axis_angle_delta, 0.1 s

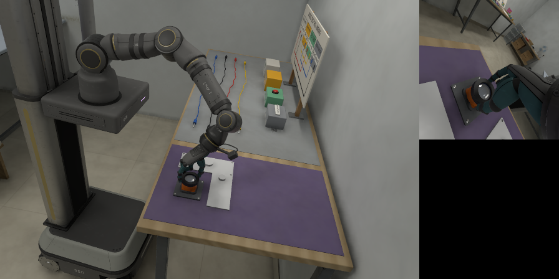R 466 -201 49, 0 0 -100, -83 -55 0, 33, tips 8 8 104, 14 70 106, 5 38 53. Base. Camera 603 -883 701, -11 80 -58, 97 23 13

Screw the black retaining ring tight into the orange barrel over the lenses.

position: 0.1 -0.1 0.0; rotation: 0.03 -0.12 -0.99 0.5; gripper: 1.9; thumb: 0.6 0.7 0.0; index: -0.1 -0.7 0.0; middle: 0.0 0.0 0.1
base: 0.0 0.0 0.0
